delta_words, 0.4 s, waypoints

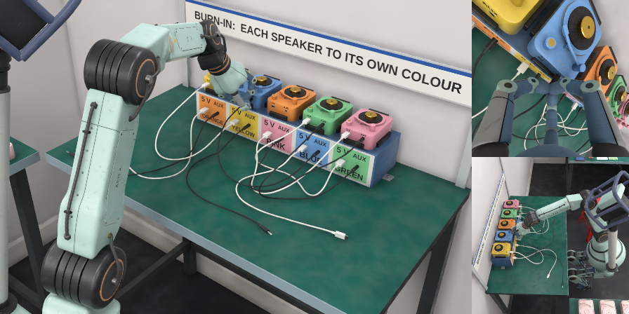R 31 705 1347, 43 83 35, 86 -26 -44, 0, tips 0 -9 132, 6 2 131, -6 7 134. Base. Camera 828, 0 54 84, 100 -1 0

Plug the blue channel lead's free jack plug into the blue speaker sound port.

R left 2 up 1 near 2 tipaway 0 close 1t500503498i496500498m504495495 B500500500
